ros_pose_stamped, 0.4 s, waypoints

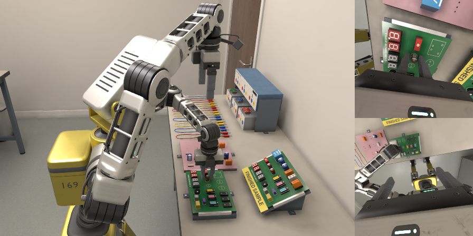R 337 52 476, 0 0 -100, 0 -100 0, 110. L 393 170 37, 0 0 -100, 100 -4 0, 24. Base. Camera 149 -753 793, 11 88 -46, 99 -12 1
right_pose: {position: {x: 0.3375, y: 0.0521, z: 0.4764}, orientation: {x: -1.000, y: 0.000, z: 0.000, w: 0.000}}
right_gripper: {position: 0.1100}
left_pose: {position: {x: 0.3934, y: 0.1696, z: 0.0374}, orientation: {x: 0.722, y: 0.692, z: 0.001, w: 0.000}}
left_gripper: {position: 0.0240}
base: {forward: 0.0000, left: 0.0000, turn_left: 0.000}

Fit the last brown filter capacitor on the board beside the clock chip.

right_pose: {position: {x: 0.3374, y: 0.0521, z: 0.4762}, orientation: {x: -1.000, y: 0.000, z: 0.000, w: 0.000}}
left_pose: {position: {x: 0.3938, y: 0.1689, z: 0.0460}, orientation: {x: 0.722, y: 0.692, z: 0.001, w: 0.000}}
left_gripper: {position: 0.0210}
